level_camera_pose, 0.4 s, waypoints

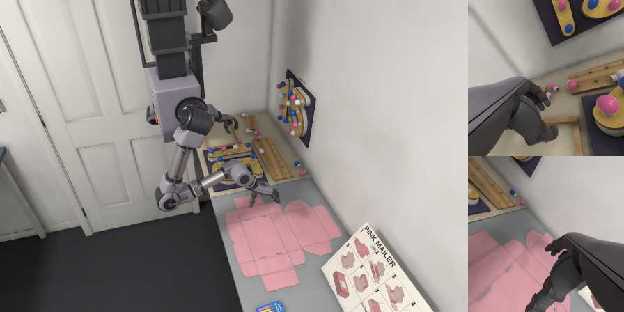R 113 1118 1041, 4 99 -11, 92 0 39, 96, tips 15 -12 123, 26 105 124, 5 106 125, -16 106 122, -40 102 103. L -30 1195 1732, 25 97 -2, -76 18 -62, 40, tips 15 -19 124, 23 -74 125, 5 -74 125, -11 -40 66, -27 -38 59. Base. Camera 2082, -1 63 78, 100 2 0
R528779510504599489592500539096t500500500i500500500m500500500r500500500l500500500 L492799683525597498424518438040t500500500i500500500m500500500r500500500l500500500 B500500500

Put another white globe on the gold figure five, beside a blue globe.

L501801696535593492456509411040l500500499
